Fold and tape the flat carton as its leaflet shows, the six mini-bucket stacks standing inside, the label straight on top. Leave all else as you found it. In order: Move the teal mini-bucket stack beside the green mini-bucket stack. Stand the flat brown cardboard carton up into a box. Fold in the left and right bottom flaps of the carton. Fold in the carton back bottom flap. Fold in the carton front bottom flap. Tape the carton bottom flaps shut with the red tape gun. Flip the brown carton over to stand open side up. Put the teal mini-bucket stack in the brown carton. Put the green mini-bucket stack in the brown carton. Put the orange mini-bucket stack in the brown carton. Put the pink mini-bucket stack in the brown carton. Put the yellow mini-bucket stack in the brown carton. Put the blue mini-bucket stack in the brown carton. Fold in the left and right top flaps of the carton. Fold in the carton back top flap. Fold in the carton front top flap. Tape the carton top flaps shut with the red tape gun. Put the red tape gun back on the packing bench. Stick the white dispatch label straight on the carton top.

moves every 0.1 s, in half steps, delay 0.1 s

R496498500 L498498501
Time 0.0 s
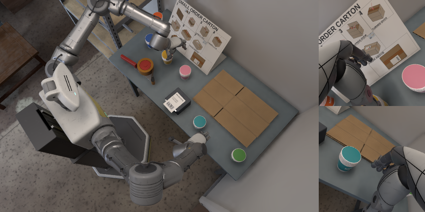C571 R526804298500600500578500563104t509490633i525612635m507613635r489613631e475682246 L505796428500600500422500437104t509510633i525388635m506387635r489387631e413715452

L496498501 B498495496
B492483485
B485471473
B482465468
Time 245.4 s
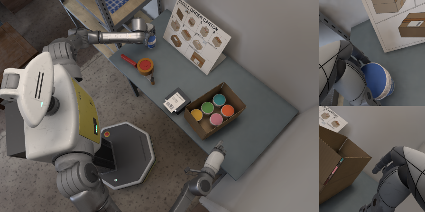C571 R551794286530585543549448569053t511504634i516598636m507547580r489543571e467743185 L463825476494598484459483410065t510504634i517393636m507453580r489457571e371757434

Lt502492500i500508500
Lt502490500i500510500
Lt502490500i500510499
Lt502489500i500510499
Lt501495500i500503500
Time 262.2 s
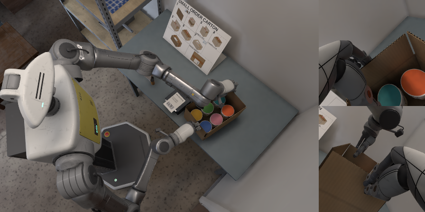C571 R526797318550581530570442542000t517544635i525556636m506555635r489555631e441778215 L569796360503600502413504450104t509511633i525392636m506387635r489386631e466747387

R545512534t501513495i498492496m500497498e539502541 L451506472500502500500i500495498
R545522532500498500500t501511496i498494497e536502538 L451514474500506500500
R542532527500490500500t500503499i499499500m500501500e536496527 L453522477499510503500i500497499
R541540523500484500500t500502499i500499500e535492519 L456528481499512503500
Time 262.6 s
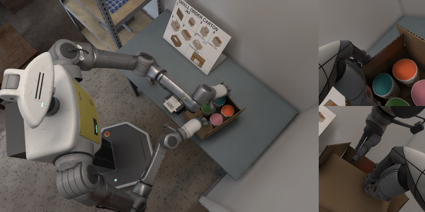C571 R536801325549581531569442543000t518545634i525553635m506553634r489555631e448778223 L559797354504600502412505452104t509511633i525387635m506387635r489386631e460752389

R534548515500480500500e525494516 L459536484501512502500
R523550510500480500500i500499499e515500518 L463544487501510502500i500502501
R513538506502486499500t503514494i498492496m500496498e504504516 L470552490m500502501
R505524502t505525488i496485493m500493496e495506515 L480556493498502501500i499504501
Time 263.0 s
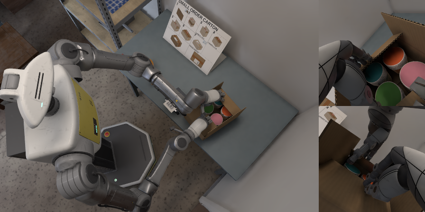C571 R542810329544581538562442552000t518545633i526555636m506554635r489555631e454777226 L552805350504600503409504459104t509511633i525384634m506386635r489386631e454758391

R500512500t506528485i495482491m499491495e494506511 L488548496m500503501
Rt505522488i495485493m499493496e497502508 L494536500
Rt503512494i496490496m500497499 L496520501t500499500
Rt501502498i498494498m501502501
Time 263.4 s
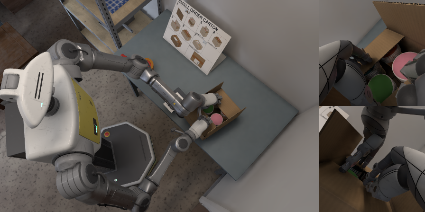C571 R542812329544581539562441553000t519551631i527556636m505549632r489555631e453778227 L550813349505600502409505460104t509511633i524388635m506386634r489386631e451761390

Rt499494501i499499500m501505502 Li501499500m500504502
Rt499494501m500504502 Lm500505502
Ri499499500 Lm500505502
Lt500498501m500505502
